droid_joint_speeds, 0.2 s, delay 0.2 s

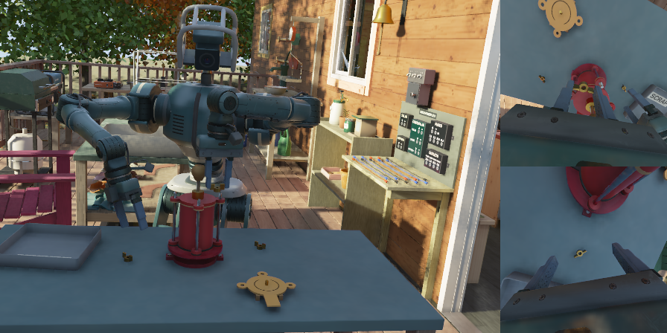R joints 94 23 -105 75 -72 63 -93, 551 -51 100, 4 32 -95, 63 73 27, 102. L joints 105 30 -95 74 -78 96 69, 547 170 238, 0 0 -100, 41 -91 0, 37. Torso joints 384. Base. Camera 1737 418 587, -96 -14 -24, -16 98 7

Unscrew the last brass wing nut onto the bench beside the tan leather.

[-0.13, 0.33, 0.20, 0.27, 0.22, -0.31, 0.24, 0.07, -0.03, 0.29, 0.03, 0.22, -0.06, 0.01, -0.77, 1.00, 0.000, 0.000, 0.000, 0.00]
